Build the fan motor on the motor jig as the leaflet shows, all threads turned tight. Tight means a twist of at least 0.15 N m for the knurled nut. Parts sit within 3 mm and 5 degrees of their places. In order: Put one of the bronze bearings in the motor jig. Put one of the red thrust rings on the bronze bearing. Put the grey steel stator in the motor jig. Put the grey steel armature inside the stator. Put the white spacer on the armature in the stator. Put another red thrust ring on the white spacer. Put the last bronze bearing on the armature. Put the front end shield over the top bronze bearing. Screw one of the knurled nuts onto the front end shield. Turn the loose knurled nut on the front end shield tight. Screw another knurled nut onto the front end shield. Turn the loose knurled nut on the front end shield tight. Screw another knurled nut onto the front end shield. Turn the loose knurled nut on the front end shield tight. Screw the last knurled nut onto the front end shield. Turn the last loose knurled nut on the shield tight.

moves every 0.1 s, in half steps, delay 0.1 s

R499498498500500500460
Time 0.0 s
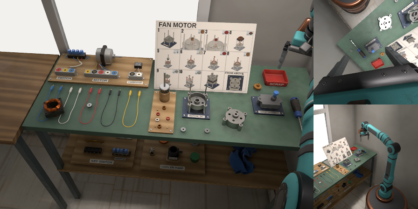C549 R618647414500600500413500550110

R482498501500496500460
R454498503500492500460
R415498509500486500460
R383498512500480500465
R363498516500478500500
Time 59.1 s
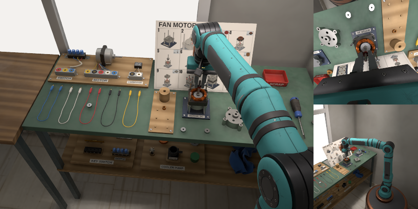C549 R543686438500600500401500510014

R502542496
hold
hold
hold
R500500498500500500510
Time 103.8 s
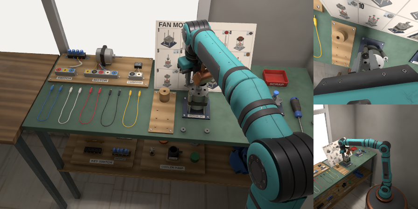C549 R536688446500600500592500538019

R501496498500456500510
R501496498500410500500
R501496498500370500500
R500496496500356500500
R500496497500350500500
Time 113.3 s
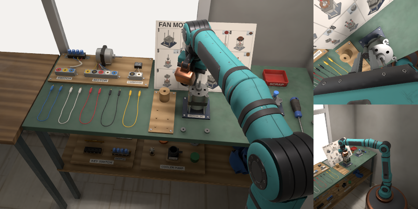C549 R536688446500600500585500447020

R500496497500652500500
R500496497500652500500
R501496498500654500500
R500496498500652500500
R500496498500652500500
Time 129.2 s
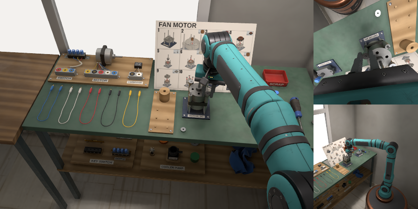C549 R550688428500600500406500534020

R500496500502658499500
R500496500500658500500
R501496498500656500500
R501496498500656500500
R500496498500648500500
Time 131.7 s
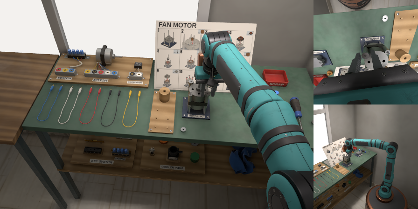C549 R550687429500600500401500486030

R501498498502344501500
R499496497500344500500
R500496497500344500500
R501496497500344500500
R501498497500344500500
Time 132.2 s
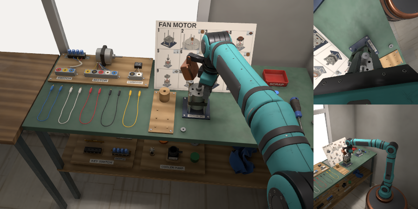C549 R550687429500600500463500407030

R502498498500344500500
R502498498500346500500
R500498498500346500500
R501498498500344500500
R500498497500360500470
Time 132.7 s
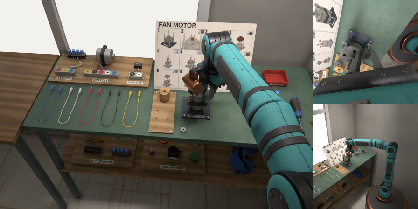C549 R550687429500600500561500421030

R500496497499436498500
R501496497499528498500
R499496498500602500500
R499496498500638500500
R499496498500652500500
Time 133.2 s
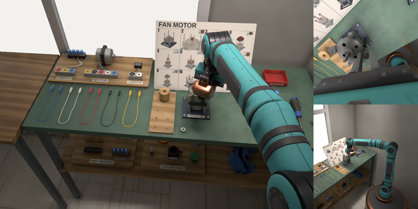C549 R550688429500600500584500445020

R500496497500658500500
R499496497500658500500
R499496497500658500500
R498496498500658500500
R498496498500658500500
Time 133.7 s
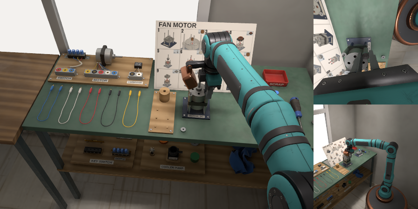C549 R550688428500600500497500400020

R498496499500660500500
R499496498500660500500
R499496498500660500500
R500496500500658500500
R500496500500658500500
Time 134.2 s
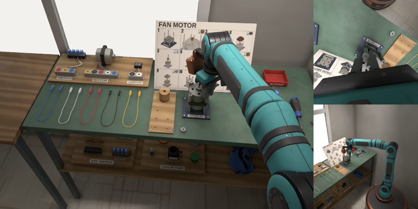C549 R550688428500600500412500453020

R500496500500658500500
R500496500502658500500
R500496500502658500500
R500496500502658499500
R500496500500660500500
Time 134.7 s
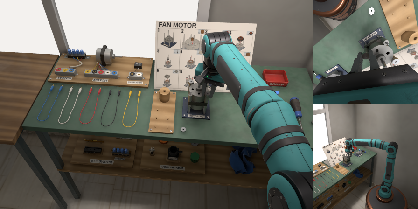C549 R550688428500600500415500552020

R500496500500660500500
R500496500500660500500
R501496498500658500500
R500496498500650500500
R500496498500612500500
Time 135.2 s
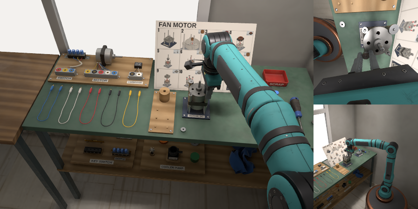C549 R550688428500600500503500600020

hold
R501496497500528500500
hold
hold
hold
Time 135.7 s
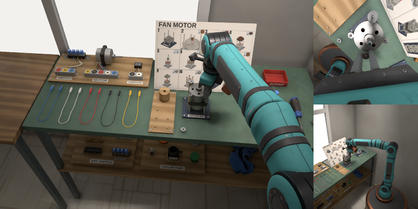C549 R550688429500600500550500587020

R501496497500454500510
R501496497500408500509
R501496497499368498500
R501496497500352500500
R500498498500346500500
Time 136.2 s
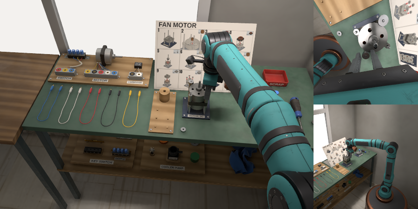C549 R550687429500600500516500599029

R500498498500344500500
R500498498502344500500
R501496498502344501500
R501496498502344501500
R500496497500344500500
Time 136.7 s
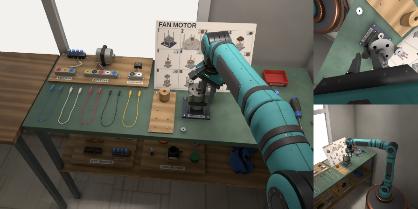C549 R550687429500600500423500564029

R501498497500344500500
R501498498500344500500
R502498498502344500500
R501498496502344500500
R501498496502344501500
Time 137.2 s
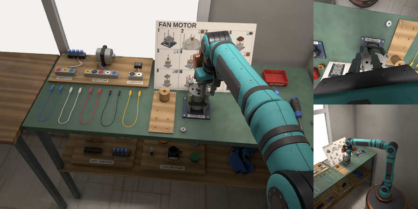C549 R550687429500600500406500466029

R500496496500344500500
R501496499500344500500
R501496497500344500500
R501498497500344500500
R500498498500344500500
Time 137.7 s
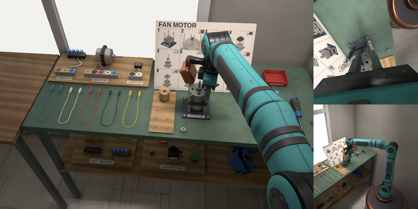C549 R550687429500600500483500401029

R500498498500344500500
R500498498500344500500
R501498498500344500500
R501498498500360500471
R500496497499438498500
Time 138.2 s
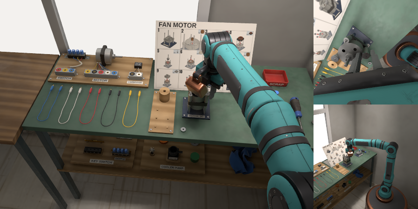C549 R550687429500600500577500436029

R499496498499528498500
R499496498500602500500
R499496498500638500500
R499496498500652500500
R500496497500656500500
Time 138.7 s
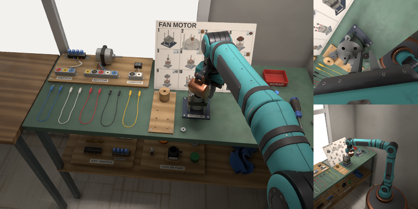C549 R550688428500600500572500430020

R499496497500658500500
R499496497500658500500
R500496498500658500500
R500496498500658500500
R500496498500658500500
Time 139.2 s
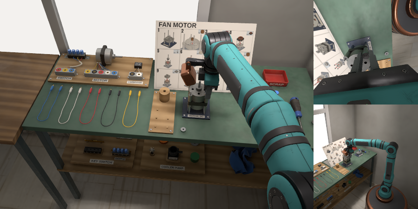C549 R550688428500600500476500403020

R499496498500658500500
R499496498500658500500
R498496499500658500500
R500496500500658500500
R500496500500658500500
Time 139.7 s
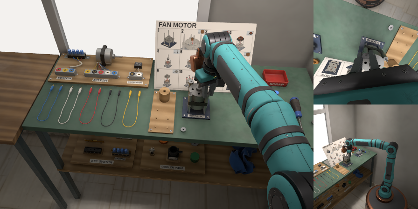C549 R550688428500600500404500472020

R500496500500658500500
R500496500500658500500
R500496500500658500500
R500496500500658500500
R500496500500658500500
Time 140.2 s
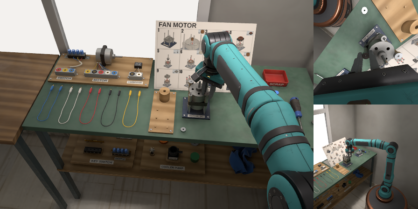C549 R550688428500600500428500569020

R501496498500658500500
R501496498500660500500
R500496498500652500500
R500496498500612500500
R500496498500566500500
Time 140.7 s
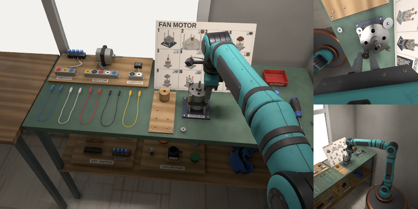C549 R550688428500600500523500597020

hold
hold
hold
hold
R501496497500454500510
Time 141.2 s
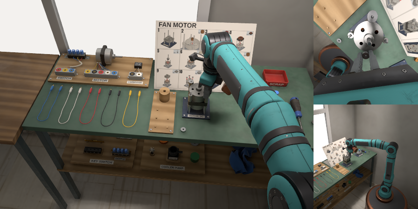C549 R550688428500600500550500587020

R501496497500408500500
R501496497500368500500
R501496497500352500500
R500498498500346500500
R500498498500344500500
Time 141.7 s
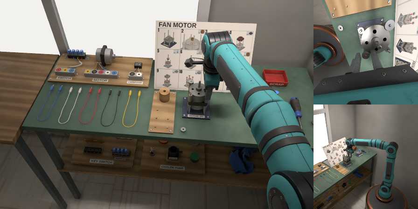C549 R550687429500600500496500600030

R500498498500344500500
R501496498502344501500
R501496498502344501500
R500498497503344500500
R501498497502344499500
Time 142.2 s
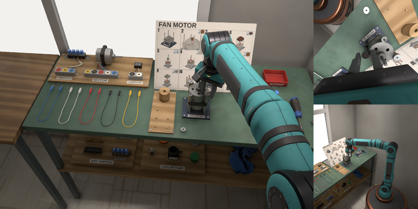C549 R550687429500600500412500547030

R501498496502344499500
R502496496500344500500
R500496498500344500500
R501498498500344500500
R501498498500344500500
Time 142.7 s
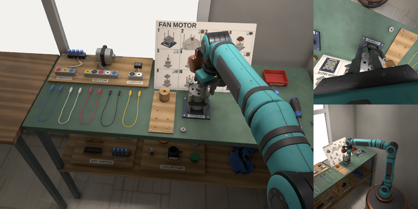C549 R550687428500600500410500456030

R500498497500344500500
R501496497500344500500
R501496497500344500500
R502498498500344500500
R502498498500344500500
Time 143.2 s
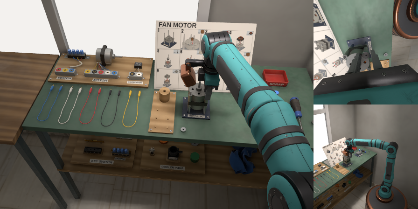C549 R550687429500600500504500400030

R500498498500344500500
R501498498500344500500
R500498497500360500470
R500498497500438500500
R501496497500528500500
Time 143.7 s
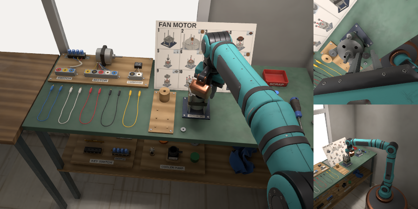C549 R550688429500600500588500452021

R499496498500602500500
R499496498500638500500
R499496498500652500500
R500496497500656500500
R499496497500658500500
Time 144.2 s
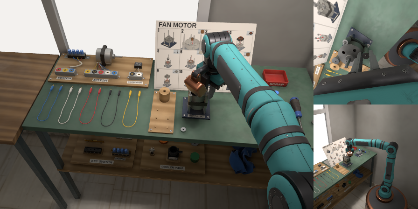C549 R550688429500600500556500417020

R499496497500658500500
R498496498500658500500
R498496498500656500500
R500496498500656502500
R499496498501656502500
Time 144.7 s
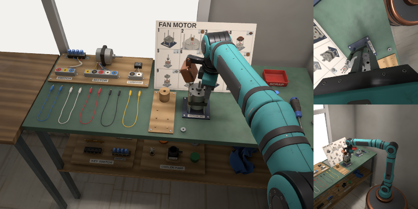C549 R550688428500600500465500406020

R499496498501658502500
R498496499500658500500
R500496500500658500500
R500496500500658500500
R500496500500658500500
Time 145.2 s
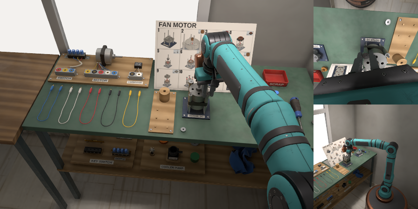C549 R550688428500600500402500483020

R500496500502658500500
R500496500502658499500
R500496500502658499500
R500496500500656500500
R500496500500656500500
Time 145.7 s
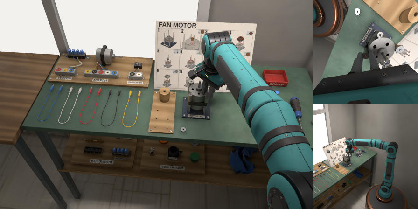C549 R550688428500600500444500583020

R501496498500656500500
R500496498500650500500
R500496498500612500500
R501496498500566500500
hold
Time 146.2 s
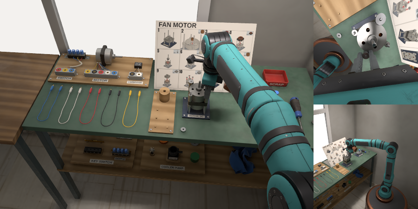C549 R550688428500600500539500592020

hold
hold
hold
R501496497500454500510
R501496497500408500500
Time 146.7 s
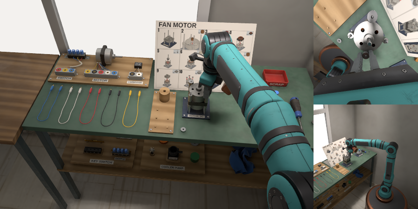C549 R550688429500600500550500587020

R501496497500368500500
R499498498500352500500
R500498498500346500500
R500498498502344500500
R500496498502344500500
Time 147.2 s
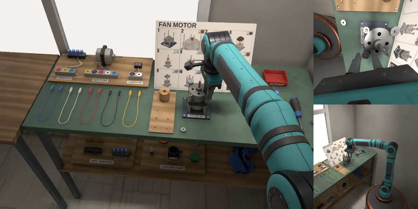C549 R550687429500600500486500599030

R501496498502344501500
R501496498500344500500
R500498497500344500500
R501498497500344500500
R501498496501344502500
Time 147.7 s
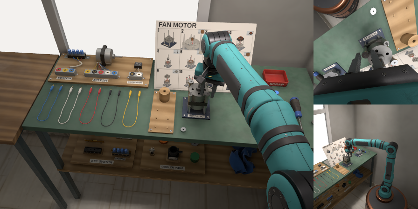C549 R550687429500600500404500528030

R502498496502344502500
R500498498502344500500
R501496498502344501500
R501496498500344500500
R501496499500344500500
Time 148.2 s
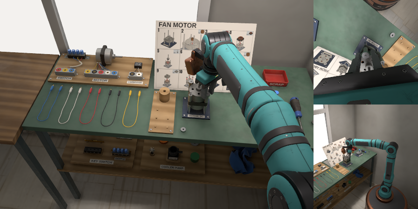C549 R550688429500600500428500431030

R501498497500344500500
R501498497500344500500
R501498496500344500500
R500498498500344500500
R500498498500344500500
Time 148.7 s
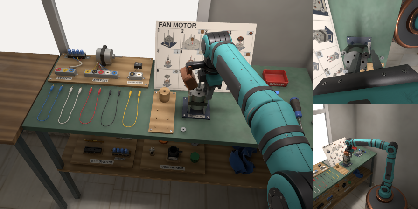C549 R550687429500600500524500403030

R501496498500344500500
R501496498500360500470
R500496497500438500500
R501498497500528500500
R499498498500600500500
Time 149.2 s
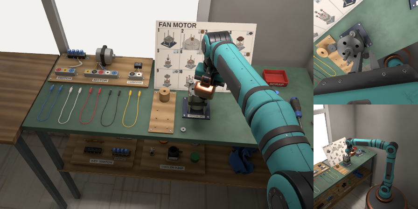C549 R550687429500600500593500462020

R499498498500638500500
R499498498500650500500
R500498497500654500500
R499498497500656500500
R499498497500656500500
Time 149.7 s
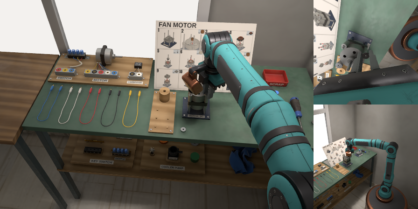C549 R550687428500600500538500408020

R498498498500656500500
R498498498500656500500
R498498499500656500500
R499498498500656500500
R499498498500656500500
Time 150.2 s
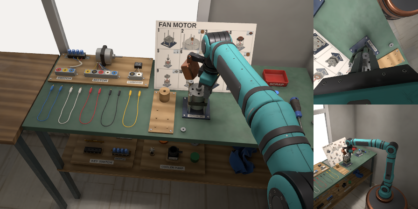C549 R550687428500600500440500420020

R498498499500656500500
R500498500500656500500
R500498500502658501500
R500498500502658500500
R500498500502656500500
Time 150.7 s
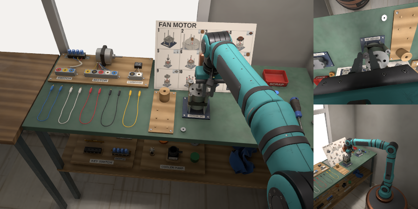C549 R550687428500600500401500511020

R500498500502656499500
R500498500500656500500
R500498500500656500500
R500496500500650500500
R501496498500612500500
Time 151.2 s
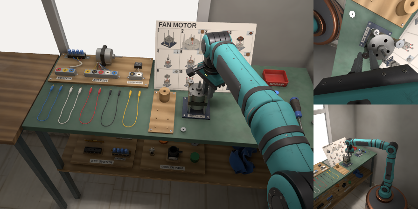C549 R550687428500600500459500591020

hold
hold
hold
hold
hold
